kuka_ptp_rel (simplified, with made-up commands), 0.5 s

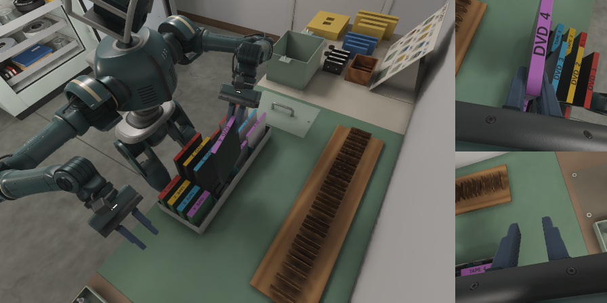R joints 89 88 -68 116 -102 69 29, 483 -419 294, 71 0 -71, 0 -100 0, 30. L joints 85 23 -60 96 -85 79 -9, 466 -42 306, 10 -63 -77, -99 -14 -1, 14. Torso joints 411. Base. Camera 795 -466 892, -39 47 -79, 82 57 -7

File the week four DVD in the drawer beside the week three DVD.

L: PTP_REL {A1 -4.06, A2 -2.86, A3 -2.66, A4 0.77, A5 -1.46, A6 -2.85, A7 -3.51}
L: GRIP(0.0)
